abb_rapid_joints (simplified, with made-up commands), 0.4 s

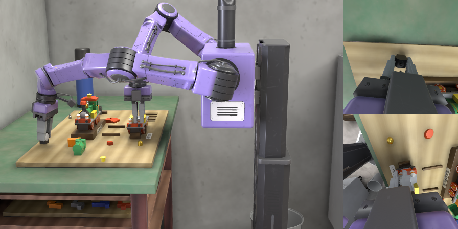R joints 130 15 61 116 -38 -73 11, 363 -2 90, 0 0 -100, 100 3 0, 12. L joints 105 9 55 50 -38 -81 51, 679 113 58, 15 -2 -99, -10 -100 0, 32. Torso joints 705. Base. Camera 53 1684 526, 11 -96 -24, -99 -11 -2
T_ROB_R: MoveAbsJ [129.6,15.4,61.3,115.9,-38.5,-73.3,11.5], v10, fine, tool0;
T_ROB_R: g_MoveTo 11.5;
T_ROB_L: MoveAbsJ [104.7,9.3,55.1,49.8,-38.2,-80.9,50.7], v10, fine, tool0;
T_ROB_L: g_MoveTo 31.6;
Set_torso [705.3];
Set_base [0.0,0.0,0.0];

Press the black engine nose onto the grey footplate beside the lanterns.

T_ROB_R: MoveAbsJ [129.7,15.3,61.3,115.9,-38.5,-73.4,11.6], v10, fine, tool0;
T_ROB_R: g_MoveTo 0.0;
T_ROB_L: MoveAbsJ [105.6,9.3,55.2,49.6,-37.2,-82.0,50.8], v30, fine, tool0;
T_ROB_L: g_MoveTo 1.0;
Set_base [0.2,0.0,0.0];
